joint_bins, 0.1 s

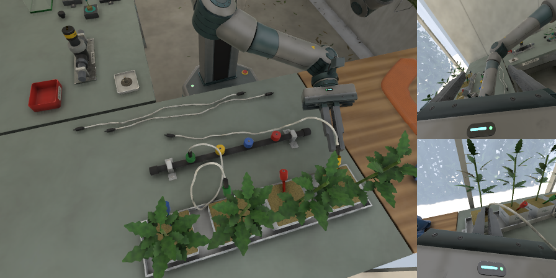R joints 77 9 -102 72 2 -82 -61, 887 -78 138, 92 -32 -20, -36 -91 -21, 9. L joints 45 26 -16 114 -80 74 -44, 561 42 356, 6 -98 -19, -95 0 -31, 128. Torso joints 733. Camera 1051 -489 676, -47 17 -87, 33 94 1

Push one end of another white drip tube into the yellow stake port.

126 124 131 121 130 128 130 0 128 128 128 128 128 128 128 255 128
